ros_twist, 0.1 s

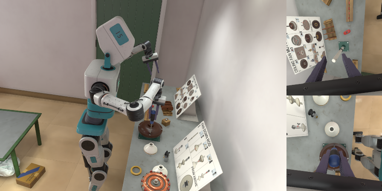R 407 -171 209, 1 0 -100, -98 20 -1, 29. L 422 353 320, 39 11 -91, -92 2 -39, 55. Base. Camera 268 -1362 1024, 4 88 -48, 99 1 11

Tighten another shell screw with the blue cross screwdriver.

right_twist: {linear: {x: -0.004, y: -0.001, z: 0.000}, angular: {x: 0.08, y: 0.01, z: -2.09}}
right_gripper: {position: 0.000}
left_twist: {linear: {x: 0.000, y: 0.000, z: 0.000}, angular: {x: 0.00, y: 0.00, z: 0.00}}
left_gripper: {position: 0.055}
cmd_vel: {linear: {x: 0.000, y: 0.000}, angular: {z: 0.00}}
